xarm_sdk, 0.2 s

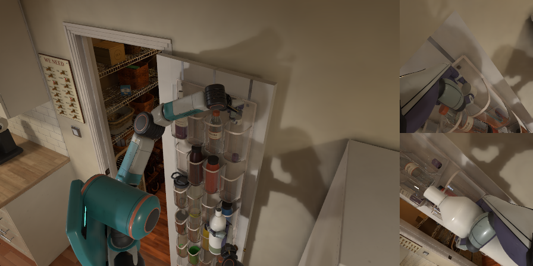R 402 124 1402, -50 87 1, 87 50 0, 43, tips 15 15 121, 21 82 123, 3 65 123, -12 71 120, -28 97 101. L 528 252 1841, 22 17 -96, -77 -58 -28, 4, tips 16 -35 122, 15 -75 123, 7 -33 70, -7 -29 64, -17 -31 56. Camera 87 -592 2395, 27 79 -55, 95 -30 2
right.set_servo_cartesian([401.5, 123.6, 1402.1, 4.8, -89.2, -64.8])
right.set_gripper_position(392)
right.move_thumb(14.8, 15.5, 121.3)
right.move_index(20.6, 81.7, 123.3)
right.move_middle(2.7, 65.1, 123.4)
right.move_ring(-12.3, 71.2, 119.9)
right.move_little(-28.3, 97.4, 100.6)
left.set_servo_cartesian([528.2, 251.6, 1841.2, -163.7, 0.0, -52.9])
left.set_gripper_position(36)
left.move_thumb(15.8, -35.1, 121.6)
left.move_index(15.3, -75.3, 122.9)
left.move_middle(6.7, -32.7, 70.0)
left.move_ring(-7.5, -29.0, 63.9)
left.move_little(-16.6, -30.6, 56.4)

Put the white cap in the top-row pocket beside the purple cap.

right.set_servo_cartesian([401.1, 123.1, 1402.5, 7.3, -89.3, -67.2])
right.set_gripper_position(255)
right.move_thumb(16.9, 47.6, 113.3)
right.move_index(20.1, 65.9, 122.8)
right.move_middle(4.5, 47.0, 115.4)
right.move_ring(-12.3, 68.7, 119.8)
right.move_little(-28.2, 97.4, 100.6)
left.set_servo_cartesian([544.3, 263.8, 1834.8, -163.6, 0.0, -53.1])
left.set_gripper_position(0)
left.move_thumb(18.1, -53.4, 114.0)
left.move_index(17.2, -57.7, 120.2)
left.move_middle(6.6, -32.8, 70.0)
left.move_ring(-7.8, -29.3, 62.4)
left.move_little(-15.9, -30.6, 57.1)
